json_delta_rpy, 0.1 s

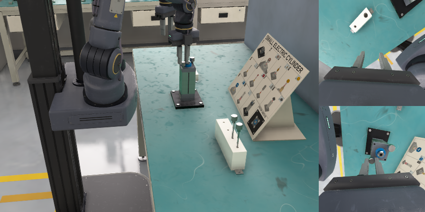R 366 -21 190, 0 0 -100, 97 25 0, 18. L 340 273 224, 0 0 -100, -71 -71 0, 43. Base. Camera 136 -1270 680, 9 87 -48, 99 -11 -1

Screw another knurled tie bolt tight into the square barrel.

{"right": {"position": {"x": 0.7, "y": 0.2, "z": -0.1}, "rotation": {"roll": 0.0, "pitch": 0.0, "yaw": -11.9}, "grip": 0.09}}
